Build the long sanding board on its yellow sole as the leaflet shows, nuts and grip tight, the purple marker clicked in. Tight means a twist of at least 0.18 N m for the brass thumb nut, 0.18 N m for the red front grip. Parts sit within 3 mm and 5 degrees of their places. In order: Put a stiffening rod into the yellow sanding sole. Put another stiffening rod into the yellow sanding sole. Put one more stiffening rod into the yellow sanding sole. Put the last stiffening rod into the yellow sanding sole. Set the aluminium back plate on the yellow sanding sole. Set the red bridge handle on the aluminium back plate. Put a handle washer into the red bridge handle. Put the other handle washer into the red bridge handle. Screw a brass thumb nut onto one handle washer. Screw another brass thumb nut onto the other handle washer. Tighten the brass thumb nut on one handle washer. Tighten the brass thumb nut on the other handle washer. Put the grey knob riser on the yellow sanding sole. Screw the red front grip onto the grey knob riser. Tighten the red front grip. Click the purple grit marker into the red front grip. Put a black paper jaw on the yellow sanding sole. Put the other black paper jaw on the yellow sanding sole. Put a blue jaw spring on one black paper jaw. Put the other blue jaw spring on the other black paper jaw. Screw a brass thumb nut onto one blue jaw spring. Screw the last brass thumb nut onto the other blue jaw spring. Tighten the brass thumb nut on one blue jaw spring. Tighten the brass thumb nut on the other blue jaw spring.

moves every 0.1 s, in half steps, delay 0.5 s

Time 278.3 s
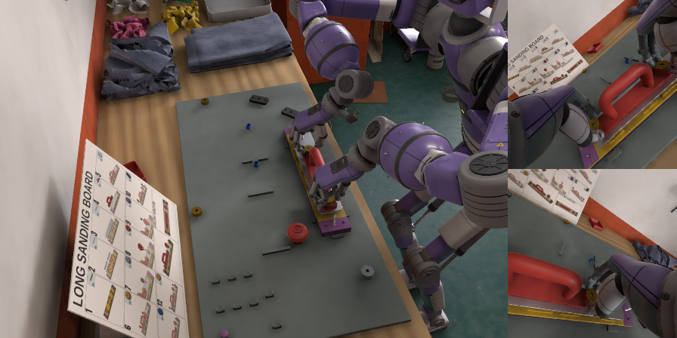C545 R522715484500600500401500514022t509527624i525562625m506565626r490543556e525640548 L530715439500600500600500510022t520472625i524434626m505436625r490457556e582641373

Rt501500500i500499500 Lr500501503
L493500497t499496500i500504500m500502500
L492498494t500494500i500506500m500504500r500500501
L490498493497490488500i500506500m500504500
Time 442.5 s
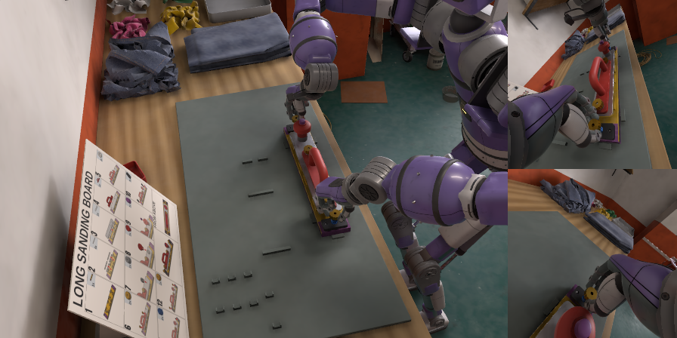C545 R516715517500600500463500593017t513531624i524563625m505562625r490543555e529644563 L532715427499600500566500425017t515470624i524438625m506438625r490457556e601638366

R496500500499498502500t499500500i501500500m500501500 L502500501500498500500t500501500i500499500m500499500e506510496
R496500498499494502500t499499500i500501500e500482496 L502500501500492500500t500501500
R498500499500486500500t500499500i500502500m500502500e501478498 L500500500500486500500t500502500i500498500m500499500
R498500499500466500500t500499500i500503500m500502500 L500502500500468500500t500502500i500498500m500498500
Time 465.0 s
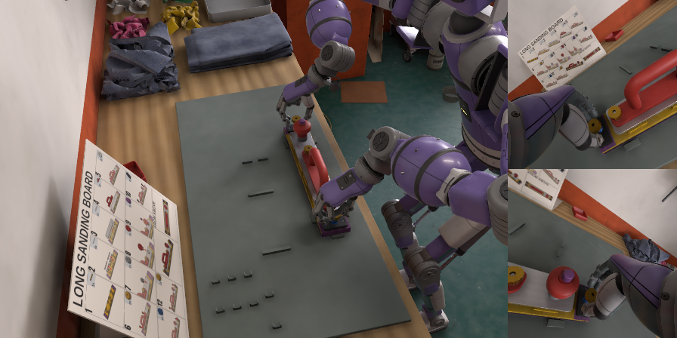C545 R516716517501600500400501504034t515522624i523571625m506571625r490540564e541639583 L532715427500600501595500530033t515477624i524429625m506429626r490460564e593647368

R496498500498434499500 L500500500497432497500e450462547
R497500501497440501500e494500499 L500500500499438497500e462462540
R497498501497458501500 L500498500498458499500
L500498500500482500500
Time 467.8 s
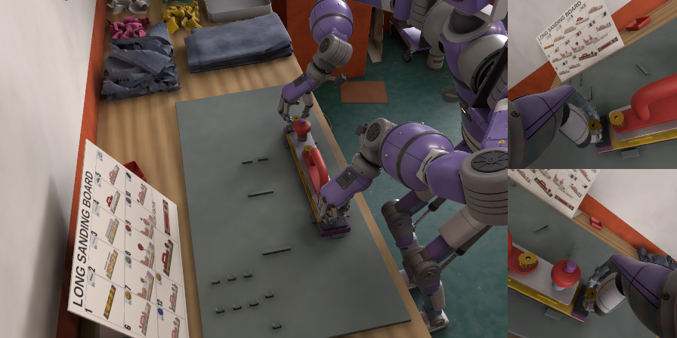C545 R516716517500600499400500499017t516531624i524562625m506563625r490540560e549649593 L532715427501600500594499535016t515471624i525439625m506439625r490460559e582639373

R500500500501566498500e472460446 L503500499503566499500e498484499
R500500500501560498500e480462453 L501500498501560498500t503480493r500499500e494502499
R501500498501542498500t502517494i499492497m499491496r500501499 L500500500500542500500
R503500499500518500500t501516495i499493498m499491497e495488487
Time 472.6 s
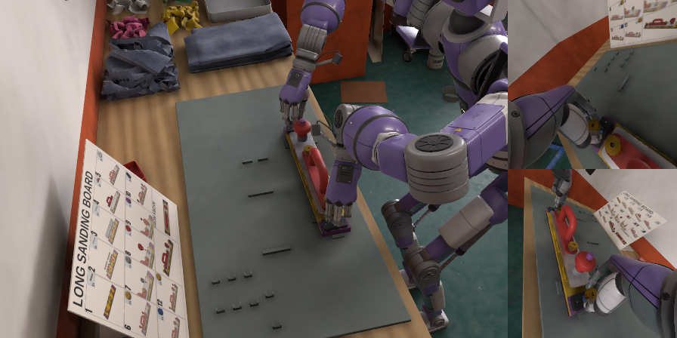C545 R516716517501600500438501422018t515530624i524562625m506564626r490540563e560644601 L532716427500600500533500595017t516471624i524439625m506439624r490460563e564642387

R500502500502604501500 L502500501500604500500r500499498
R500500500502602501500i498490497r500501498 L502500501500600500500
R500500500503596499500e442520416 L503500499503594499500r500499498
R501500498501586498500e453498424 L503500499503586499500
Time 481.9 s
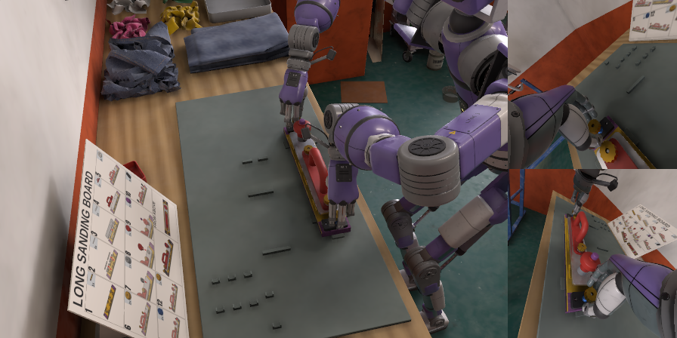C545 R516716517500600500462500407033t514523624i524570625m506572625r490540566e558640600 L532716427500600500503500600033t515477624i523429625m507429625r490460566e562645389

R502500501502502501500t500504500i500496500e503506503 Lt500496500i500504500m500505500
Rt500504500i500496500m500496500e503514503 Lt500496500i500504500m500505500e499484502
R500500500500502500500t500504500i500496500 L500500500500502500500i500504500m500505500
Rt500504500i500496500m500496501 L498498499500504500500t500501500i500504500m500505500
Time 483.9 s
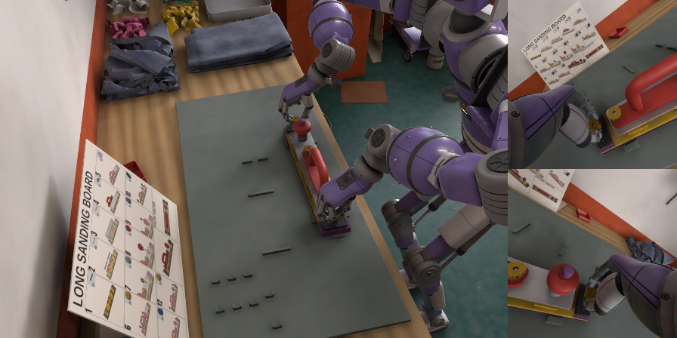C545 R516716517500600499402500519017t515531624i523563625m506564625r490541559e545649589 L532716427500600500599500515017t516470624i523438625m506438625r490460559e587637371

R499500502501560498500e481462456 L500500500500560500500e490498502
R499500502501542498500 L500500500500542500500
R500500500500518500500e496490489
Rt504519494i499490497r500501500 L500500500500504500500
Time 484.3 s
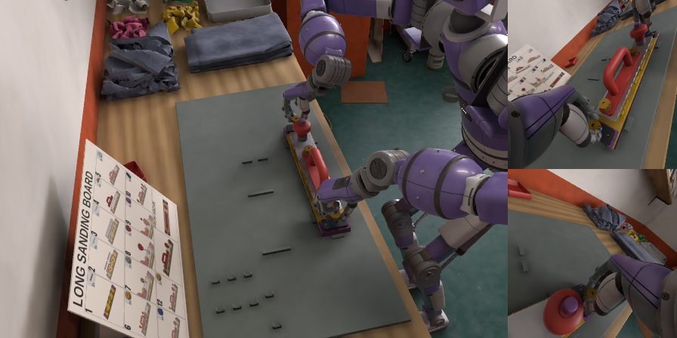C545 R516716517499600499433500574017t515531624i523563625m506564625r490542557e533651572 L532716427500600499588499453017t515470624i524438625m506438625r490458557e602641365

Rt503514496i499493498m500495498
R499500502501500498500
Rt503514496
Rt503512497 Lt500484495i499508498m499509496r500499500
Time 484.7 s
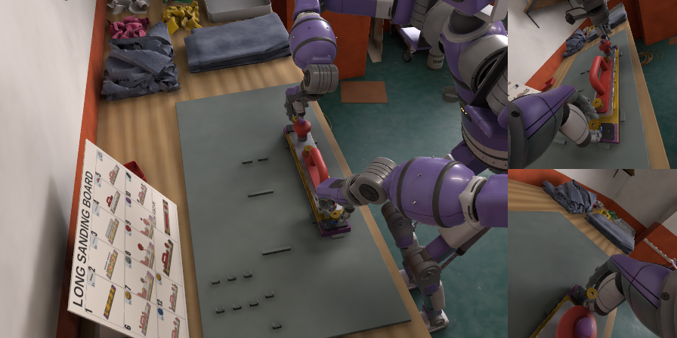C545 R516716517500600500463500593017t515531624i523563625m506564625r490543556e529645563 L532716427500600500567500425017t515470624i524438625m506438625r490458556e601640365

Rt501505499i500497499m500498499 Lt500493498i499503499m500504498
R500500500500498500500t499500500i500501500m500501500e499486497 L500500500500498500500t500501500i500499500m500499500r500501500e503510499
R500500500500492500500t500499500e500478496 L500502500500494500500t500501500r500501500e504516495
R500500500500486500500t500499500i500502500m500502500e501478498 L500500500500486500500t500501500i500498500m500498500e510512498
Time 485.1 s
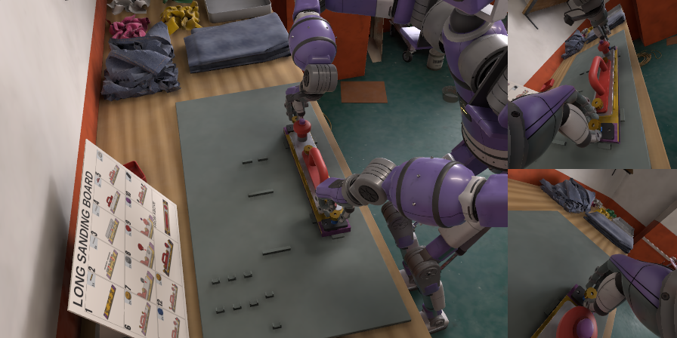C545 R516716517500600500463500593018t515531624i524563625m506564625r490543556e529644562 L532716427500600500566500425017t515470624i524438625m506438625r490458556e601640366

R500500500500466500500t500498500i500502500m500503500 L502502501500466500500t500502500i500498500m500498500
R500500500500444500500t500496500i500505500m500505500 L502502501501444498500t500504500i500495500m500495500r500500501
R502500501500432500500t500493499i500505500m500506500r500498504 L502500501500432500500t500505500i500494500m500493500r500501505
R502500501500422500500t500495500i500504500m500503500r500499505 L500500500500422500500m500493500r500501506
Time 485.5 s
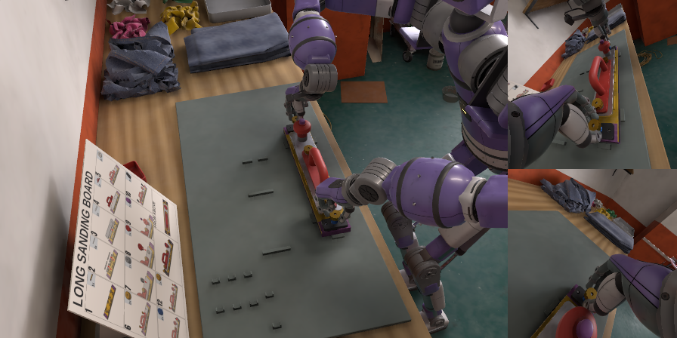C545 R516716517500600500462500593020t515529625i524564625m506565625r490543556e529643562 L532716427500600500567500426020t516472624i524437625m506437625r490458556e601640365

R500500500500414500500r500499505 L497498501500412500500m500497500r500500507e478544505
R500500500498408499500r500499505 L496498500499404502500r500501505
R502500501498400499500r500499504e571518605 L498500499499396502500m500501500r500501504e419524529
R502500501498394499500t500501500r500498504e588536615 L497498501499394502500m500501500
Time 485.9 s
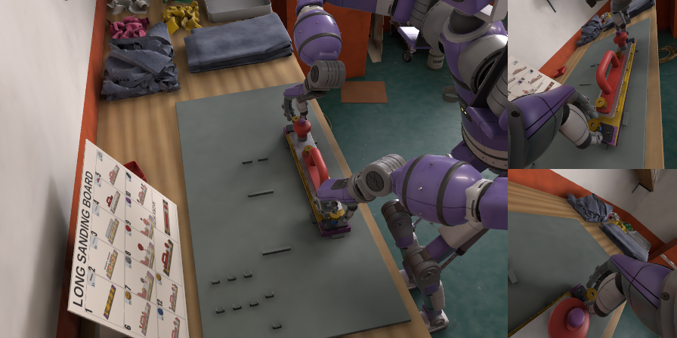C545 R515716517500600500437500578027t515526625i524568625m506569625r490543556e530639564 L533716427501600500585499448026t515474624i524433625m506433625r490458556e603643365

R500500504497394501500 L499500502498396499500r500500501
R498500504497398501500 L500502500498398499500
R499500502497406501500 L500502500498404499500e410510562
R500500500498412499500 L502500501499410497500e422486559
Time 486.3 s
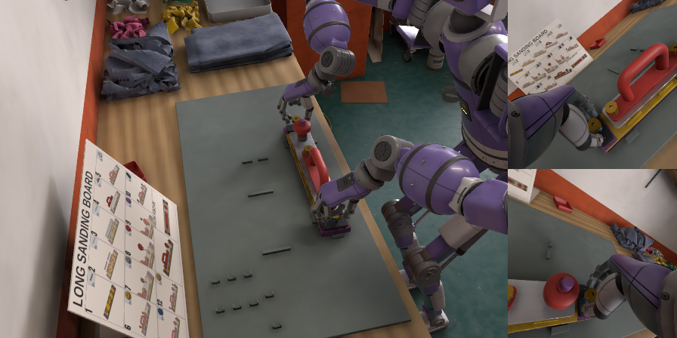C545 R516716516501600500403501524033t515522625i524570625m506571625r490541563e536637577 L532716427500600500599500510033t515477624i524429625m506428625r490460564e599650366

R497498501498422499500 L500500500499422497500e437468552
R496498500498432499500 L500500500499432497500e448460547
R497500501498440499500e496498498 L500500500499438497500e459462541
R497498501497458501500 L500498500499456497500e473470530
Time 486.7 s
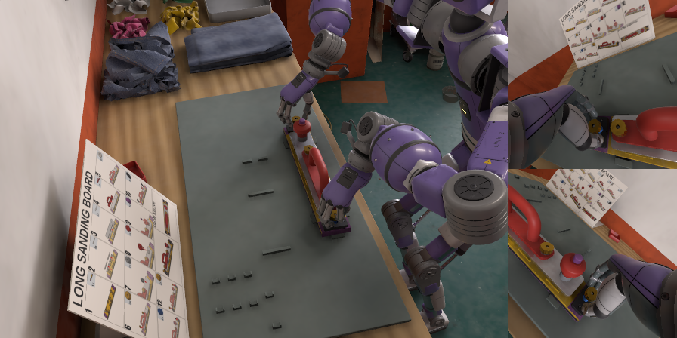C545 R516716517501600501413501451033t515523625i524570625m506571625r490540566e554642597 L532716427499600501566500575033t515478624i524429625m506429625r490460566e579653375

R497498501497480501500 L500498500499480497500
hold
L500498500500500500500
Rt500502500i500499500 Lt500499500m500501500
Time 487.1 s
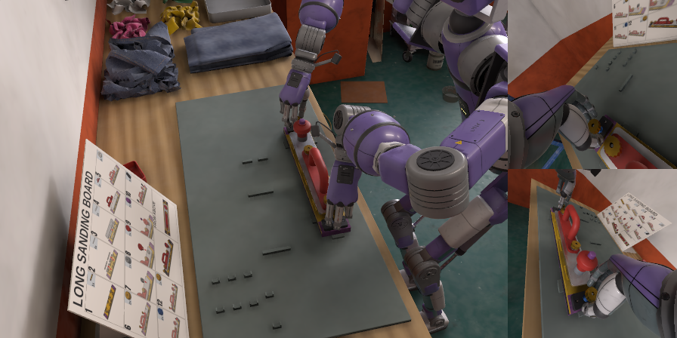C545 R516716517500600501451501413033t515523625i524570625m506571625r490540566e558639600 L532716427499600500517500598033t515478624i524429625m506429625r490460566e566648385

Rt500506500i500495500m500496500 Lt500495500i500504500m500505500
L499502502e499494502
R503500499500502500500t500505500i500495500m500496500e500510504 L499502502500502500500m500505500e496484505
Rt500505500i500495500m500496500e502516505 Lt500496500i500504500m500505500e496480505
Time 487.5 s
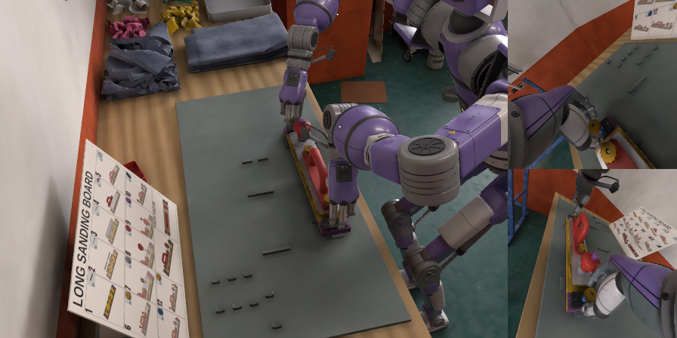C545 R516716517500600500463500407033t515523625i524570625m506571625r490540566e558640600 L532716427500600500503500600033t515478624i524429625m506429625r490460566e562645389

R502502501t500500499i500495500m500496501 L501500498500502500500i500504500m500505500
R500498500500502500500t500499500i500495500m500496501e503508503 Lt500496500m500505500e503496499
R500500500500508500500t500504499i499498499m500500499e505508504 L500500500500508500500t500501500i500504500m500500499
R499502502500516500500t501514497i499496499m500497498r500501499e507510503 L500500500500514500500i500504500
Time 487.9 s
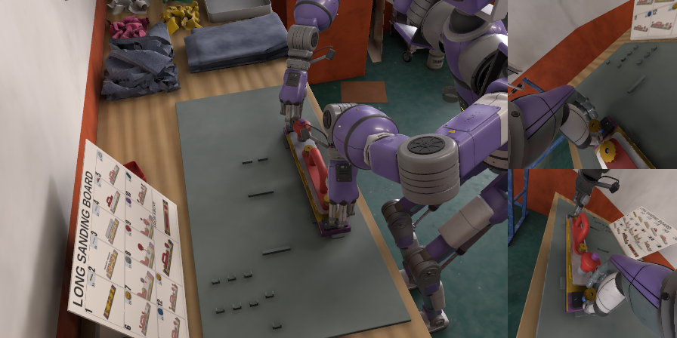C545 R516715517500600500463500407024t515528625i524566625m506567625r490540566e558639599 L532716427500600500503500600025t515473624i524433625m506433625r490460566e562644389

R502502501503534499500t502522493i498493497m500493496r500500497e510520507 L500500500500534500500i500502500
R500500500503554499500t502519494 L500498500500556500500t500492498i499501499m500506499e521480479
R498500499500570500500t502516495r500500497 L502500501500570500500t500484496i499504498m500509498r500500497
R498500499499580502500t502517495i499491497m500491497r500500497 L500500500500578500500t501480494i498507497m500511496
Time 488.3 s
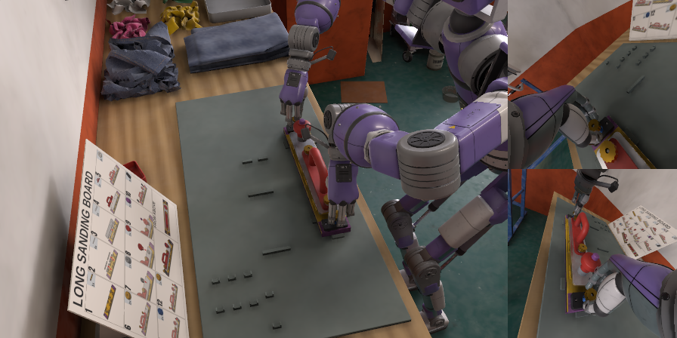C545 R516716517500600500462500408021t515527625i524562626m506564626r490540566e558642600 L532716427500600500504500600020t515472625i524436625m506437626r490460566e562642390

R498500499499590502500t502519494i498490497m500490496 L500500500500588500500t500479494i498509497m499510496r500500497
R498500499500598500500t502520493i498489497r500500497 L500500500500596500500t500479493i498509497m499511495r500500497
R498500499500602500500r500501497 L500500500502600501500
R497500501500606500500 L500500500502606501500r500500497
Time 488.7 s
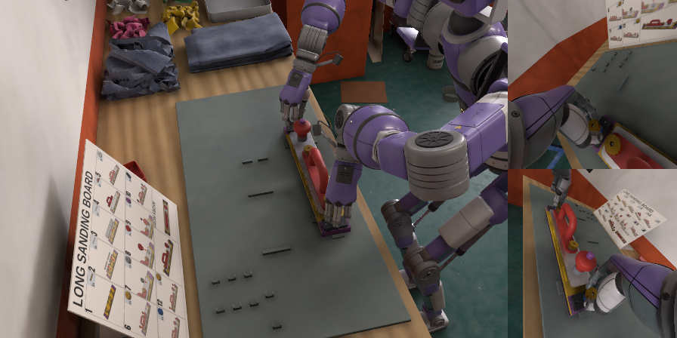C545 R516716517501600501436501423017t515532624i524562625m506565625r490540563e560646601 L532716427500600500534500594019t516472624i524437625m506437625r490460566e564640387

R497500501502606501500e421514413 L500500500502604501500r500499497e615534440
R497500501502600501500m499490496r500501498 L500500500500600500500
R499500502503592499500e444506415 L501500498502592501500
R501500503503584499500e453484426 L502500501502584501500t499480493r500499498
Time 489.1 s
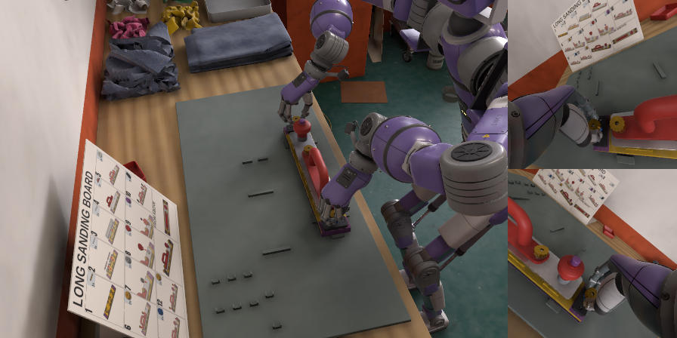C545 R516716517501600500402501478017t515532624i524562625m507565625r490540560e554649597 L532716427501600499585500553017t517470624i523438625m506438625r490460562e576638377

R501500503503576499500r500501499e462468434 L500500500502576501500
R501500503502568501500e472464446 L500500500502568501500
R501500503500562500500e480462453 L500500500500560500500t499480493r500499499e492498498
R501498503501544498500 L500500500500542500500
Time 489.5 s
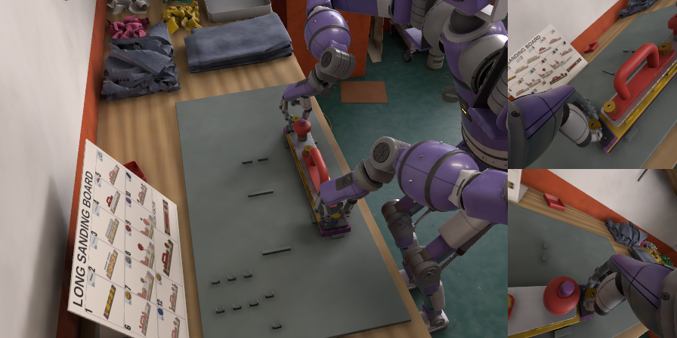C545 R516716516500600499413500549017t515532624i524562625m506565625r490542557e538653580 L532716427501600499598499482016t517470624i523438625m505438625r490459558e597642366

Re496488489 L500500500502520501500
R502500501 Lt498481494i499509498
R504500502500500500500 Lm500510496
Lt497485496i500507499m500508497
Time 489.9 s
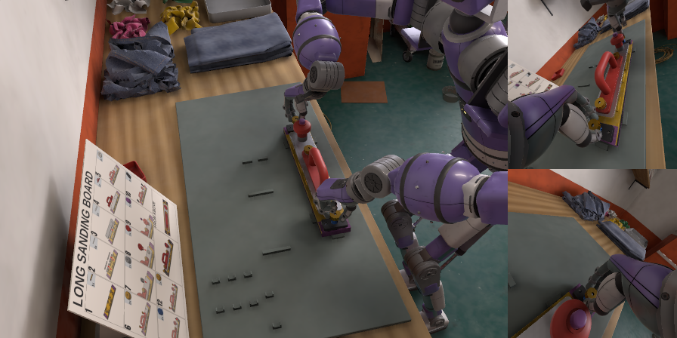C545 R515716516499600500451500587017t516532624i524562626m506565625r490543556e530648566 L532716427500600500576500435017t516470624i523438625m505438625r490458557e602639365

Lt497486496i500506498
Rt500518494i498491497m500491497 Lt498486496i499505498m500507497
R502500501498498499500t500508498i499496499m500496499 Lt500494498i499502499m500504498
R502500501498496499500t500499500i500501500m500501500e501486503 Lt501500500i499499500m500500499e502508496
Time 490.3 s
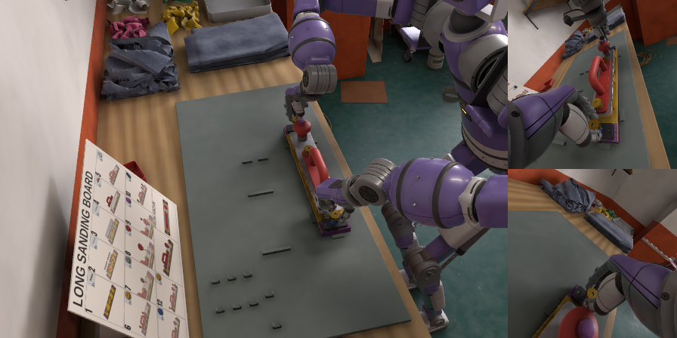C545 R515716517500600500464500593017t516532624i524562626m506565625r490543556e529644562 L532716427500600500566501425017t516470624i523438625m505438625r490457556e601640365

R502500501500492500500e500478500 L500500500498494499500t501501500i500499500m500499500
R502500501500486500500t500499500i500502500m500502500e502480501 L500500500500486500500t500501500i500498500m500498500e507512494
R502500501500468500500t500499500i500502500m500502500 L500500500500468500500t500502500i500498500m500498500
R502500501500446500500t500497500i500504500m500504500 L502502501500448500500t500503500i500496500m500496500
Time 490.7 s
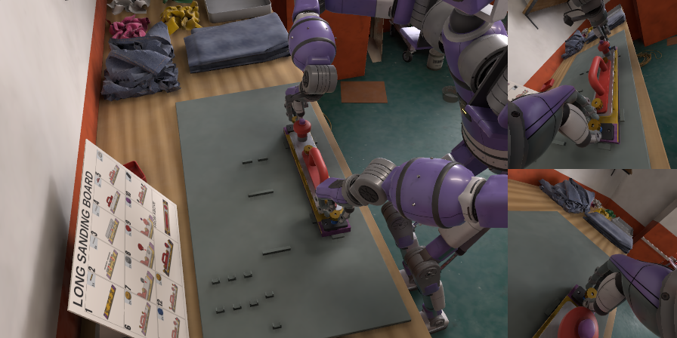C545 R515716517500600500464499593017t516531624i524562626m506565625r490543556e529644562 L532716427500600500566500425017t515471624i524438625m506438625r490457556e601640365

R502500501498432499500t499493500i500507500m500505500r500498504 L502500501500432500500t500505500i500493500m500494500r500502504
R500500500498424499500t499494500m500503500r500497506 L500498500500424500500t500504500r500501505
R500500500500414500500t499496500i499503500r500497507 L498498499500412500500t500502500m501496500r500501505e480542504
R500500500500408500500r500499506 L497498501499406502500i500499500r500501506
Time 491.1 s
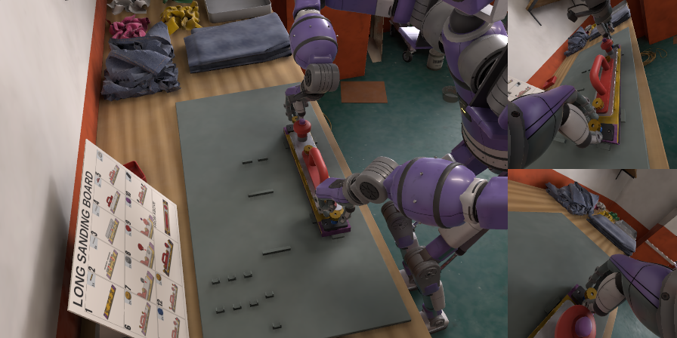C545 R515716517500600500457500590021t516529625i524564626m506566625r490543556e529641562 L532716427500600500571500430021t515473625i524436625m506436625r490457556e602641365

R502500501498400499500 L497500501500398500500r500501505
R502500501498396499500r500501503e585528607 L497498501499396502500e399514542
R499500502497396501500 L499502502498394499500r500500502
R498500504499400502500 L500502500498398499500
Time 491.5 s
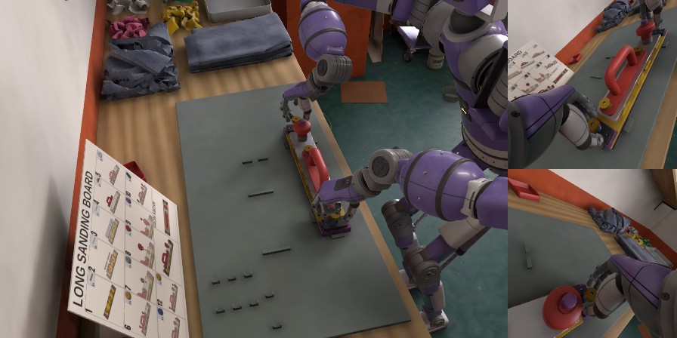C545 R516716517500600500418500557033t516523625i524571626m506571625r490540560e532639570 L533716427501600500596499473032t515477625i524429625m506430625r490459560e603644365

R498498504497404501500 L500502500498404499500e412512559
R499498502498410499500 L502500501499410497500e421486558
R497498501498422499500 L500500500499422497500e437470552
R497498501498430499500e504486502 L500500500497430497500e448464547
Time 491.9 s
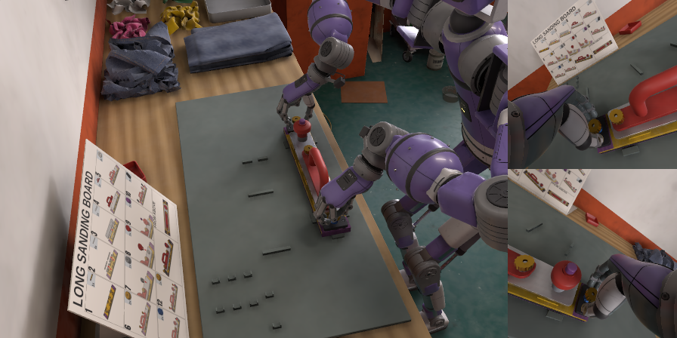C545 R516716517501600501401501487033t515522625i523571626m506571625r490540565e545641588 L532716427500600501589500545033t515477625i524429625m507429625r490460565e589651369

R496500500498438499500e498498499 L501500498499436497500e459462541
R497500501497454501500 L500498500498452499500e471468531
R498498499497478501500 L500498500498478499500
hold
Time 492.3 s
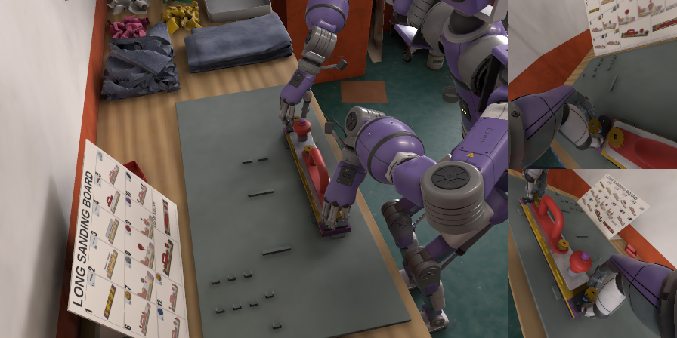C545 R516716517500600501431501428033t515522625i523571626m506571625r490540566e558641600 L532716427499600501541499591033t515477625i524429625m507429625r490460566e571653380

hold
Rt500501500i500498500 Lt500499500i500499500
Rt500506500i500494500m500495500 Lt500495500i500504500m500505500
Ri500494500e503510503 Le499490502
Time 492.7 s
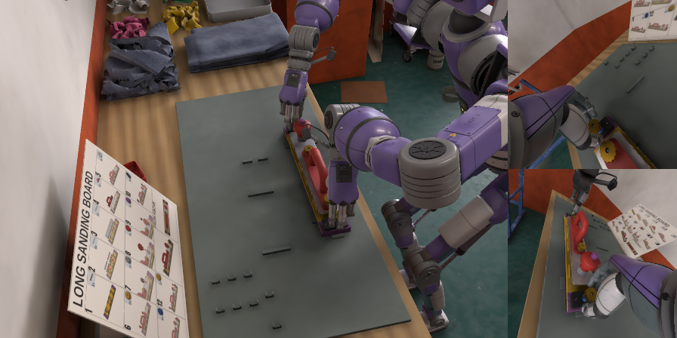C545 R516716517500600500462500407033t515522625i523571626m506571625r490540566e558640600 L532716427499600500503500600033t515477625i524429625m507429625r490460566e563646388

Rt500505500i500494500 Lt500495500m500505500e498484504
Rt500505500i500494500m500495500e503510503 L499500502500502500500t500495500i500504500m500505500e496480505
R500500500500502500500t500505500i500494500m500495500 Lt499500500i500504500m500505500
R500500500500504500500t499500500i500499499 L500500500500504500500t500501500i500504500m500505500
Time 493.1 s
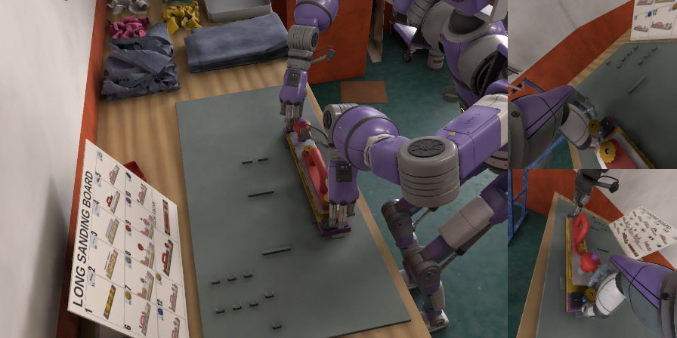C545 R516716517500600500463500407033t515523625i523570626m506571625r490540566e558640600 L532716427500600500503500600033t515477625i524429625m507429625r490460566e562645389

R500500500500510500500t500504498i500495498m500499499e505508504 L500498500500510500500i500504501m499500500e503498499
R499500502500518500500t501513496i499492497m500495497r500500498e507516508 L500500500500518500500i500504500m500499499e508496493
R501500503500540500500t502522493i498489497m500492496r500500497 L500500500502540501500t500498499i500500499m500502499
R502500501502560501500t503522493i498488496m500491496e512530508 L500500500500560500500t500490497i499503498m500506498r500500499
